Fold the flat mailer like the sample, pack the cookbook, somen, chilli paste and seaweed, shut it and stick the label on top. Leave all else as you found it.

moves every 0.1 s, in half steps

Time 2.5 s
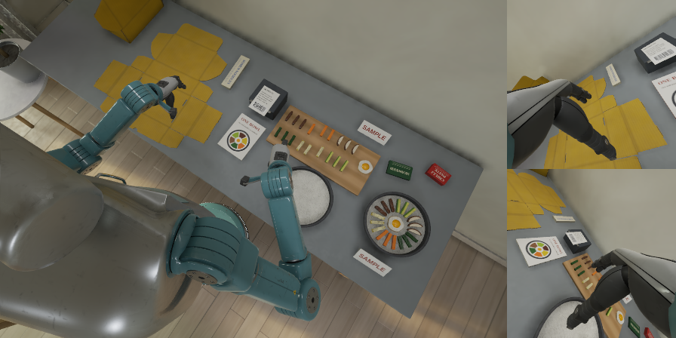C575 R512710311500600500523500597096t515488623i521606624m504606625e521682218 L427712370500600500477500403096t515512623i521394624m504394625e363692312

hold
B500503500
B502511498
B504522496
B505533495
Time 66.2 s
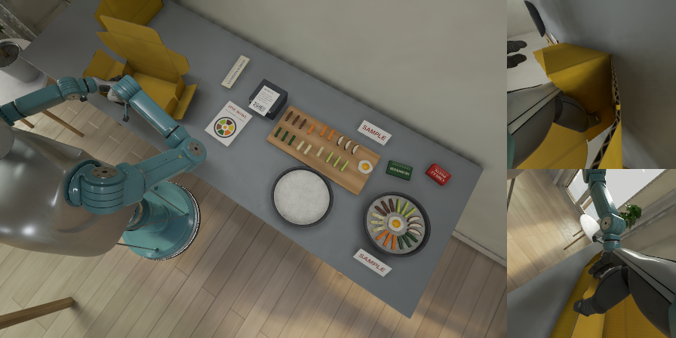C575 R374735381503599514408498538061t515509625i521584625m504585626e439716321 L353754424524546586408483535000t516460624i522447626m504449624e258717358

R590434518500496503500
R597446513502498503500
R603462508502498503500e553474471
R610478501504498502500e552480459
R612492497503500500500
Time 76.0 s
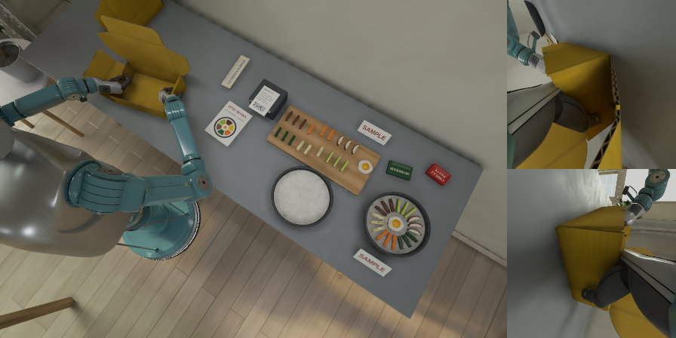C575 R411756404525566571406499534008t513533623i521559623m504554625e443725296 L353754423524546586408483535000t516461624i522448626m504449624e258718358

R497526502t503507498
Rt503506499i500503501
Rt503506499m500497499
R498526501t503505499
Ri500501500m500499500
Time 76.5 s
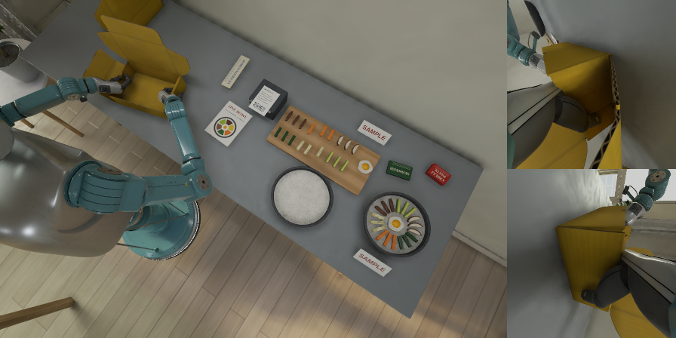C575 R410757404525566571406499534011t513532623i521562624m504553624e443725297 L353754423524546586408483535000t516461624i522448626m504449624e258718358

R498524501
hold
hold
hold
Rt503505499
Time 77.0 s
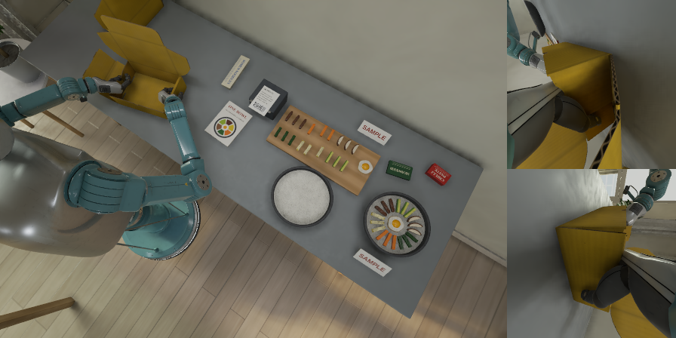C575 R410757404525566571406500534012t513531623i521563624m504553625e443725297 L353754423524546586408483535000t516461624i522448626m504449624e258718358

hold
Ri500501500
hold
hold
R500516500506498501500t503511497i500497499m500498498e494504489
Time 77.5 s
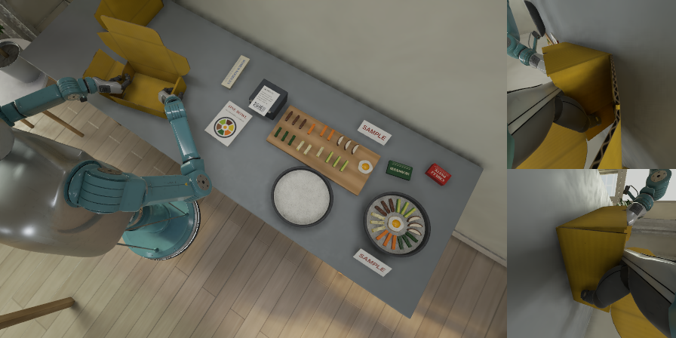C575 R410757404525566571406499534012t513531623i521563624m504553625e443725297 L353754423524546586408483535000t516461624i522448626m504449624e258718358

R500512500507498502500t504516495i500494498m500496498
R500516500i500494498
R498522501t503517495i500495499m501494498
R498524501503498498500
R497526500i500498500
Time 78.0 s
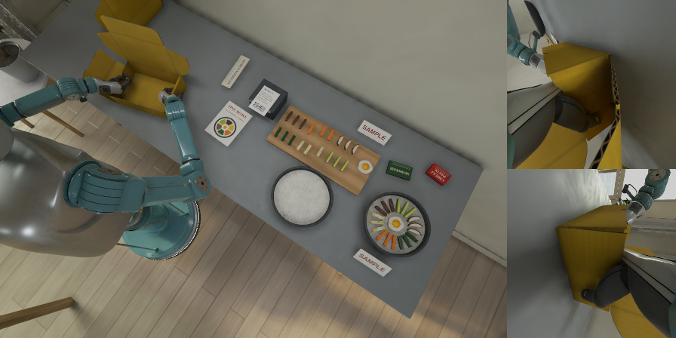C575 R411757404525566571406498535006t513533623i521556622m505552625e442725296 L353754423524546586408483535000t516461624i522448626m504449624e258717358

hold
hold
R500516500506496501500
R500508500
R500504500
R500500500
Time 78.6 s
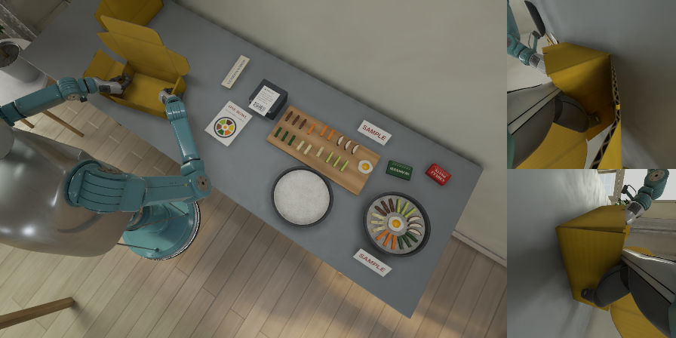C575 R411757404525566571406498535006t514533623i521555622m505553625e443725296 L353754423524546586408483535000t516461624i522448626m504449624e258717358

R500500500t503518494i500498500m500491497
Li497523488m500504498
R498500501i500498500
hold
Rt502518494m500491495
R500500500504498502500t501515495i500501500m500492496 Lt500486495i498512495m501502499
Rt501512497i500503501 Lt500499500i500501500m501500500
Rt501513496i500502500 Lt500501500i500499500m500499500
Rt501515495i500499500 Lt500501500i501499500m499498500
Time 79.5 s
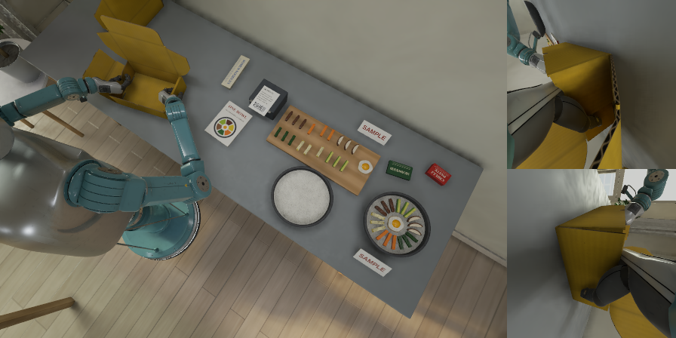C575 R411756404525565572406497535006t514533624i521556623m505553626e443725295 L353754423524546586408483535000t516463625i521447626m504449624e258717358

Rt501518494i500497499m500491495 Lt500501500i500498500m499497500
Lt500502500i500497500m500497500
Rt501519494i500497499m500489495 Lt500508499i500489499m500491500
Lt499515499i500485500m500486501
Lt499517500i500483500m500484501
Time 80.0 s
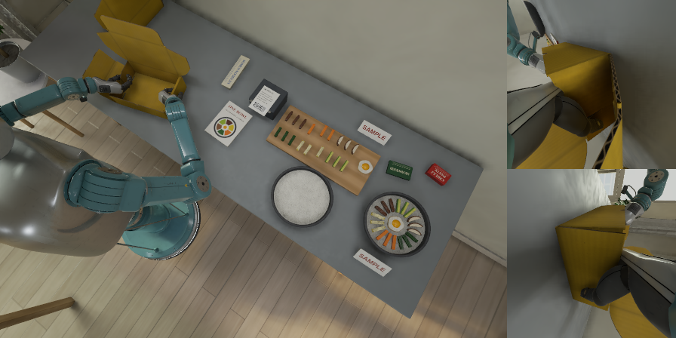C575 R411756404525565572406498535005t514533624i521553622m505553626e443725295 L353754423524546586408483535018t516471624i521437625m504439624e258717358

Lt500517500i500483500m500482501
Lt500515500i500484499m500482500
Lt500509500
Li500495500
hold
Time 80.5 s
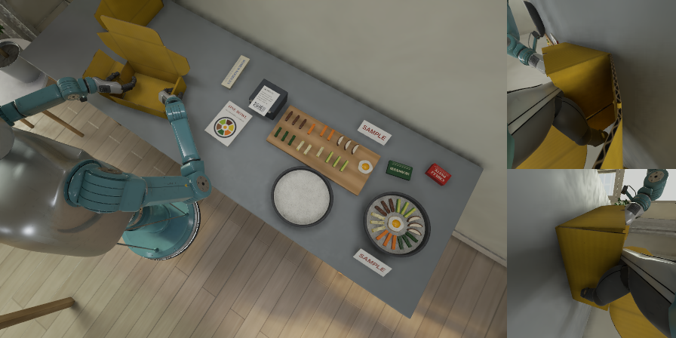C575 R411756404525565572406497535005t514533624i521553622m505553626e443725295 L353754423524546586408483535060t515491625i521416625m503416625e258717358

hold
Lm501500500
L497492502500500500500
Rt500519493i500499500m499488494 L496462505495496504500
L493430508488494504500
L486412508480494503500
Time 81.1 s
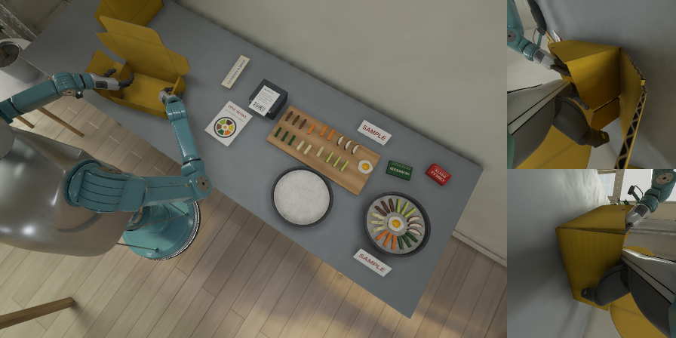C575 R411756404524565572406497534005t513534624i521554623m503553626e443725295 L352747424521550584407483534060t515491625i521416625m504416625e257715361

L473412510472494503500
L463418510467494502500e479446538
L457428509464496502500
Rm503487493 L453436510463496500500
L446448515463496500500
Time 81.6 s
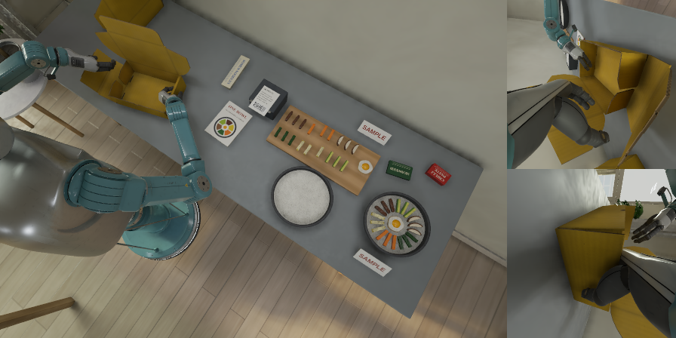C575 R411756404524565572406497534005t512533624i521554623m502552626e443725295 L342727426517572567406491533060t515491625i521416625m504416625e251701370

L440462520463498500500
L432478523461500501500
L425492526461500501500
L421502528461500501500
L420506530462500503500
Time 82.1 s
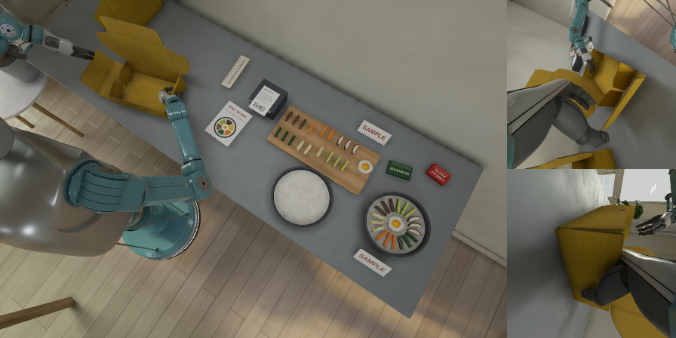C575 R411756404524565572406497534005t513533624i521554623m503552626e443725295 L323722430516591538406502534060t515491625i521416625m504416625e247692373

L426506528467502502500
L435506523470500503500
L456524518478500501500
L481556511489500498500
L505576504495500496500
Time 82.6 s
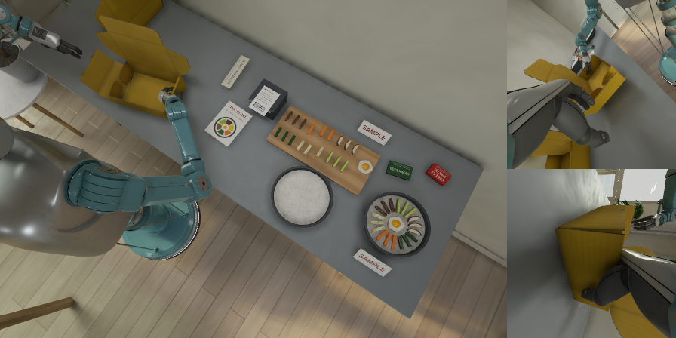C575 R411756404524565572406497534005t513533624i521554623m503552626e443725295 L309729435516597517406510533060t515491625i521416625m504416625e250691376

L523574498
R500502500 L538548491500500497500
L554512482506498495500
Rm502486492 L565486477508498494500
L567480476508498494500
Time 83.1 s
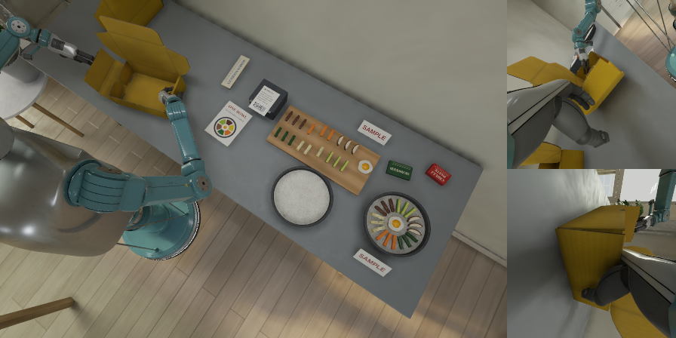C575 R411756404524565572406497534005t513533624i521554623m504553626e443725295 L320737432520596519406513533060t515491625i521416625m504416625e253697374

L566482478508498494500
Rt500518493m499487493 L561488478511498494500m499500500
L557492476512498493500
L555494477514498492500e501510494
L564504475516498491500
